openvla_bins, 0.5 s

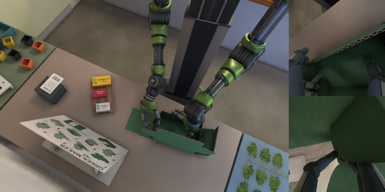R 44 162 1056, 21 97 9, 96 -19 -19, 0, tips 0 -6 145, 12 9 146, -12 11 148. L 200 146 1075, -22 11 97, 50 86 2, 126, tips 0 75 145, 12 -74 147, -12 -74 146. Base. Camera 1936, 1 -44 -90

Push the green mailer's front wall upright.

133 125 133 129 130 133 0 128 128 128 128 128 128 128 128 128 133 125 129 128 138 150 254 128 128 129 128 128 128 128 128 128 128 128 128
